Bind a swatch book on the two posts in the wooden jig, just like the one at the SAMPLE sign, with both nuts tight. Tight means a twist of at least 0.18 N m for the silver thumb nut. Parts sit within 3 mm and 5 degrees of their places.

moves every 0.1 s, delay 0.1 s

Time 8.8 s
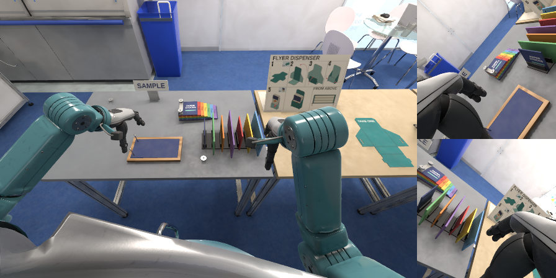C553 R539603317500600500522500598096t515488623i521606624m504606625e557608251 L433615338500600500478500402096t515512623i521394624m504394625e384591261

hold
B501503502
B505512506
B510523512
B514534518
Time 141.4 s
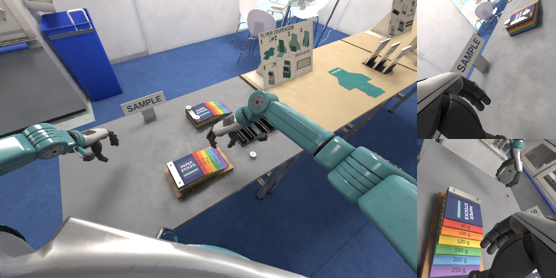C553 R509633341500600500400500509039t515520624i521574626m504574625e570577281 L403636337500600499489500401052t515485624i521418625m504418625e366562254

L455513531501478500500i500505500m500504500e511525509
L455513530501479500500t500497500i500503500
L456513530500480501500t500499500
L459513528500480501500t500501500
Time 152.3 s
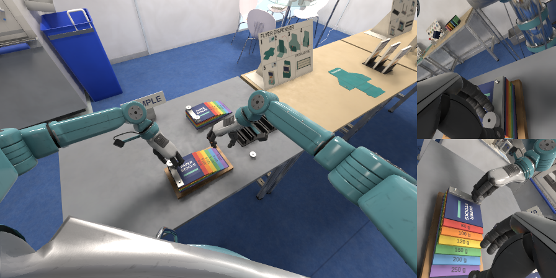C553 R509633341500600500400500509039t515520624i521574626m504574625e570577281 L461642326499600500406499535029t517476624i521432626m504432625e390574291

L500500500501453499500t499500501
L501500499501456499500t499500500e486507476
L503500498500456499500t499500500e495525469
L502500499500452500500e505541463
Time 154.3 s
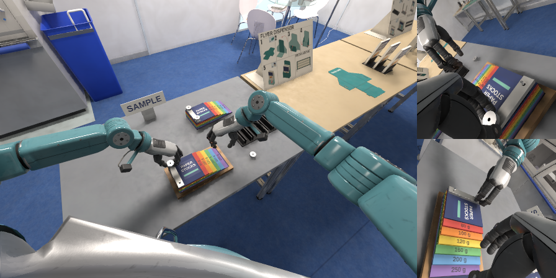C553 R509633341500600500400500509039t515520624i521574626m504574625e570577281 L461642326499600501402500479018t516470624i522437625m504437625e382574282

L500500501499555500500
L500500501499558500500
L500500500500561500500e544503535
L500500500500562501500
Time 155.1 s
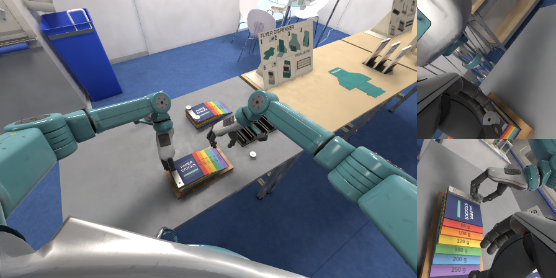C553 R509633340500600500400500509039t515520624i521574626m504574625e570577281 L460641327501600500478500598019t516470624i522436626m504437625e410575304

L500500499500472501500t500501500i500498500m500497500
L500500499500453500500t500502500i500497500m500497500
L500500500500443500500t500502500m500497500e457500474
L500500499500439500500t500502499
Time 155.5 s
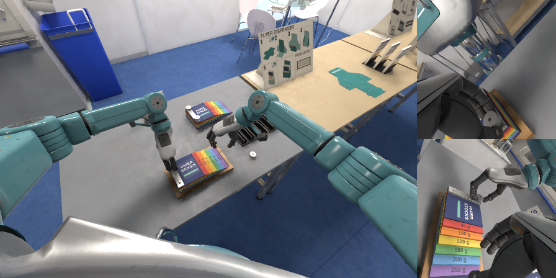C553 R509633340500600500400500509039t515520624i521574626m504574625e570577281 L461641326500600500449500586024t516473624i522434626m504434625e404576301

L500500499500440500500t500501500i500498500
L500499500500445499500t499501500i499498499m500499500
L500500500500449499500i499499500
L501500500500452499500
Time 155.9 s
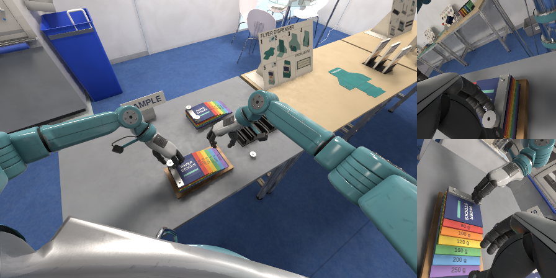C553 R509632341500600500400500509039t515520624i521574626m504574625e570577281 L461641326499600500402499519028t516475624i522431626m504432625e387574289

L502500499501455499500t500501500e485503477
L503499499501456499500e494521470
L502499499501453499500e504538463
L500500501501448500500t500500501i500503500m500501501
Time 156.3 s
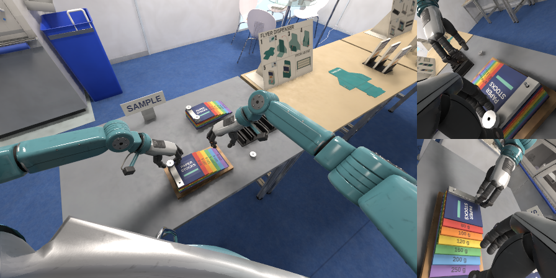C553 R509633341500600500400500509039t515520624i521574626m504574625e570577281 L461642326499600500411499454029t515475624i522431626m504431625e381576278

L499500502501443500500t500496501i500506500m500504501e526548469
L500499502501441500500t500496500i500506499m500504500
L499499501501448501500t500494500i500505500m500506500
L499499501501461501500t500497499i499503499m500501499
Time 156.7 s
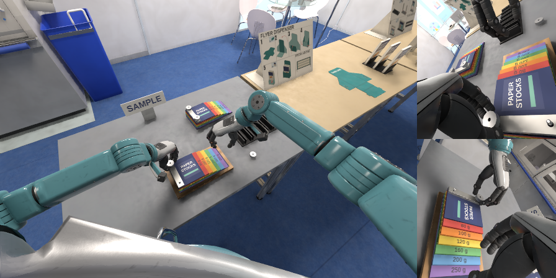C553 R509633340500600500400500509039t515520624i521574626m504574625e570577281 L461642326501600500470500405024t515473625i522435626m504434626e391595265

L500500500500487501500t501490497i499506498m500502499
L499501500500513501500t501484495i499510496m500504498
L499501500500537501500t501483495i499512496m500505498
L499500499500553500500t500483495m500505498
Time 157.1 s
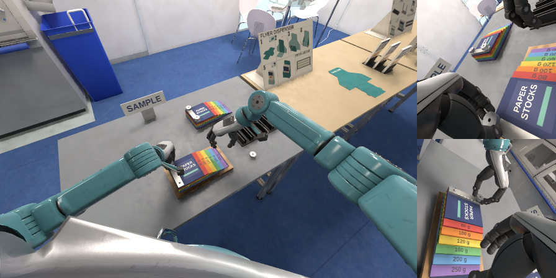C553 R509633341500600500400500509039t515520624i521574626m504574625e570577281 L461641327500600500493500400019t516471624i521437625m504436625e397601263

L499500499500557500500
L499500499500554500500
L499500499500551499500e485457534
L499500500499547499500e494461536
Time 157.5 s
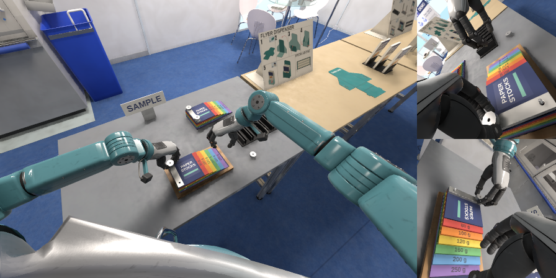C553 R509633341500600500400500509039t515520624i521574626m504574625e570577281 L461642326499600501426499433018t516470624i521437625m504437625e383584272

L498500502499544499500
L498500502500546500500
L499500501500550499500
L500500501500554499500
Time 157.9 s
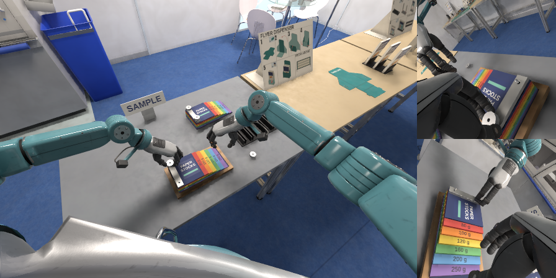C553 R509633341500600500400500509039t515520624i521574626m504574625e570577282 L461642326499600501400499494018t516470624i521437625m503436624e384574284

L500500501500558500500e538506533
L501500501500561500500
L501500500499562500500
L502500500499558500500t500490497i500507498m501503499e544495530
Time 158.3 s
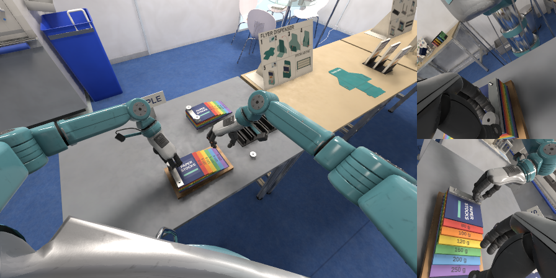C553 R509633341500600500400500509039t515520624i521574626m504574625e570577281 L460642326501600501427500569018t516470624i521438625m504437624e398577296

L502499500500547501500t500498500i500501500m500501500
L501499500500532501500t500501500i500499500m500499500
L501500500500516500500t499501500i500498500m500498500
L501500500500505500500t499501500i500498500m500497500
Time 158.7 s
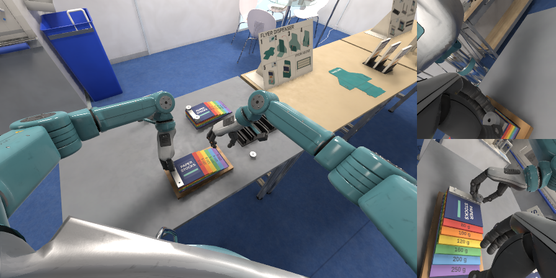C553 R509632340500600500400500509039t515520624i521574626m504574625e570577281 L460641326500600500486500599020t517471624i521437625m504436625e412575305

Lt499502500i500497500m500497500
Lt499502500m500497500
Lt499502499
hold
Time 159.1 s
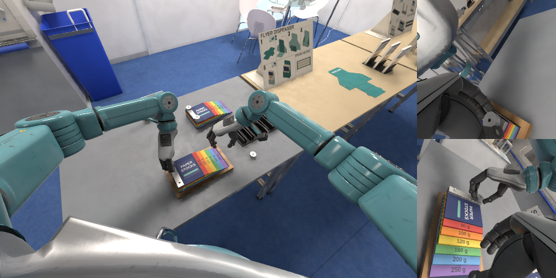C553 R509632340500600500400500509039t515520624i521574626m504574625e570577281 L461641327500600500490500600026t516474624i521434625m504433625e413575306

L500500500500490500500
L501500500500477500500i500499500
L500500500500461500500t500501501i500498500
L500501499500448500500m500499501e461500478
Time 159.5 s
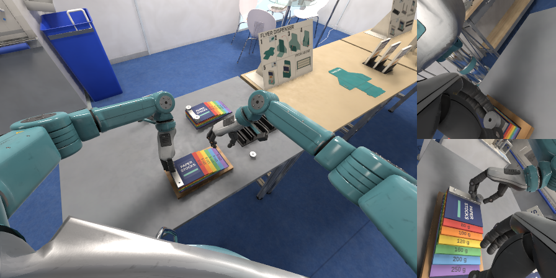C553 R509632340500600500400500509039t515520624i521574626m504574625e570577281 L461641327500600500475500597028t516475623i521433625m504432625e410575304

L499501500500441500500
L500500500500439499500
L500499500500442499500
L500499500500447499500
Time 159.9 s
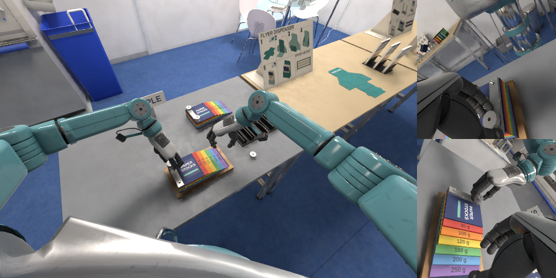C553 R509633341500600500400500509039t515520624i521574626m504574625e570577281 L461642327499600500413499549030t515476624i521431625m504431626e393575294

L500500500501451499500
L501500499501454499500
L502500498500456499500e489510475
L503500499500455499500e498531466
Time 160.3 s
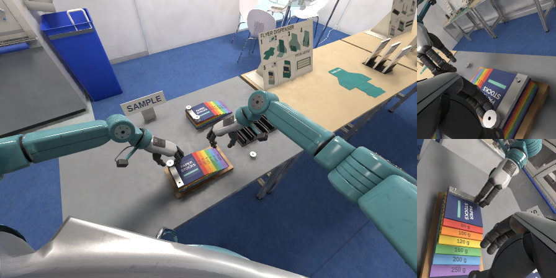C553 R509633340500600500400500509039t515520624i521574626m504574625e570577281 L461642327499600500403499478030t516476625i521431625m504431626e382572283

L501500500500451500500e508543462
L499500501501446500500t500495500i500504500m500505500
L499500502501442500500t500494500i500505500m500506500
L500499502501443501500i500505500m500506500
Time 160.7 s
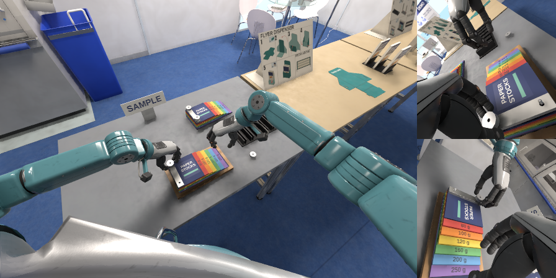C553 R509633341500600500400500509039t515520624i521574626m504574625e570577281 L461642326500600499440499420029t516475625i521432625m504432626e385587270

L500499501501452501500t500499500i500501500m500501500
L500500500501470501500t501492498i500504499m500502499
L500500499500498501500t502485496i500508498m501504498
L500501500500524501500t502481494i499511496m501505497
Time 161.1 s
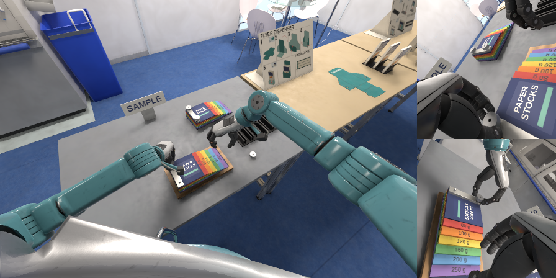C553 R509633341500600500400500509039t515520624i521574626m504574625e570577281 L461641327501600500502500400022t515472625i521435625m504436626e399602263

L500501500500544501500
L500500499500555500500t501482494i499512496m500506498
L500500499499556500500
L501500499499553499500e480457531
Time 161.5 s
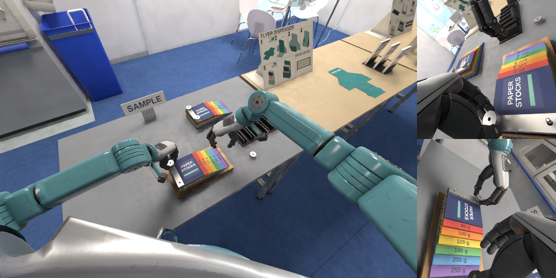C553 R509633341500600500400500509039t515520624i521574626m504574625e570577281 L461642326499600501450500414018t515470624i521436625m504437624e387591268

L501500500499549499500e490460535
L499500501500545499500e499468533
L499500501500544500500
L499500501499547500500
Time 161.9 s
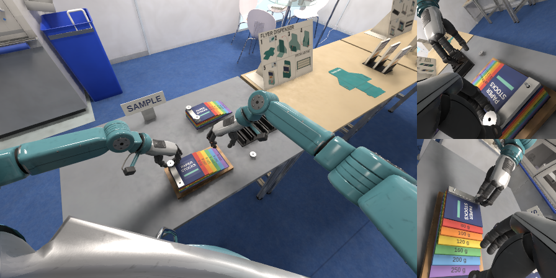C553 R509633341500600500400500509039t515520624i521574626m504574625e570577281 L461642326500600501405500469018t515470624i521436625m504438625e382574281

L500500500499552500500
L500500500499556500500
L500500500499559500500
L500500500500561500500
